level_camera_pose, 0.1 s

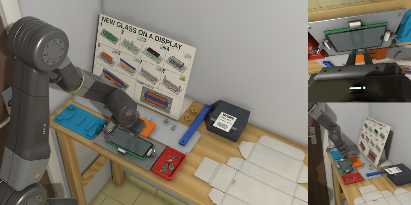R -54 1007 886, 12 93 34, -85 -8 53, 23. Camera 1051, 2 69 72, 100 -2 0
R487752471512593534415492553023

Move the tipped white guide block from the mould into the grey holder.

R489750471504594535423480561000
